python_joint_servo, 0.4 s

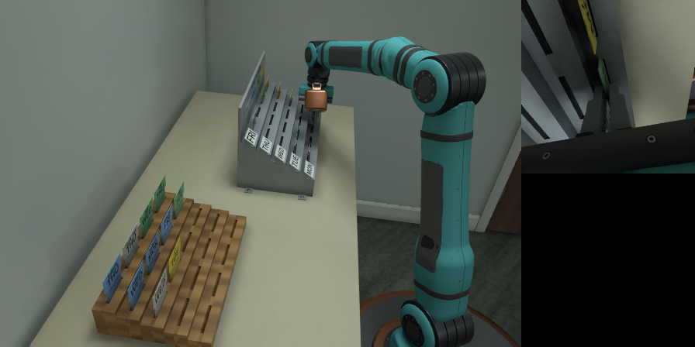R joints 63 14 94 4 78 -150, 392 -617 93, 0 13 -99, -100 6 1, 6. Base. Camera 473 739 812, 5 -82 -58, -99 -9 4
arm.servo_j([1.098, 0.245, 1.642, 0.065, 1.369, -2.621])
arm.gripper.move(0.006)
base.move(0.000, 0.000, 0.000)

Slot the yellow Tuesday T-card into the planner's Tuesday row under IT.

arm.servo_j([1.079, 0.213, 1.606, 0.066, 1.436, -2.599])
arm.gripper.move(0.008)
